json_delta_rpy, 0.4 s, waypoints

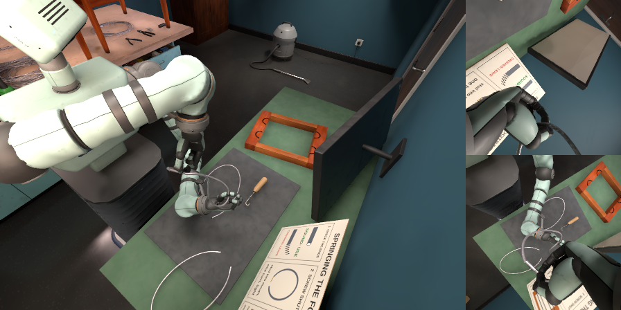R 467 -10 436, 14 -76 -63, -3 63 -77, 0, tips 15 33 91, 16 42 92, 6 38 52. L 533 119 239, 44 24 87, -80 -33 50, 0, tips 15 -34 90, 17 -40 91, 5 -38 53. Base. Camera 720 -182 834, -37 54 -76, 82 58 1

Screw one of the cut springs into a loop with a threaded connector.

{"right": {"position": {"x": -2.0, "y": -3.5, "z": -12.7}, "rotation": {"roll": 2.8, "pitch": 1.9, "yaw": -1.3}, "thumb": {"thumb_x": 4.9, "thumb_y": 23.6, "thumb_z": -21.4}, "index": {"index_x": 5.0, "index_y": -20.0, "index_z": -16.3}, "middle": {"middle_x": 0.0, "middle_y": 0.0, "middle_z": 0.1}}, "left": {"position": {"x": 5.4, "y": 25.5, "z": 11.1}, "rotation": {"roll": 7.3, "pitch": -2.3, "yaw": 4.6}, "thumb": {"thumb_x": 4.2, "thumb_y": -22.8, "thumb_z": -18.1}, "index": {"index_x": 5.1, "index_y": 20.1, "index_z": -20.6}, "middle": {"middle_x": 0.0, "middle_y": 0.0, "middle_z": -0.1}}, "base": {"forward": 0.0, "left": 0.1, "turn_left": 0.0}}
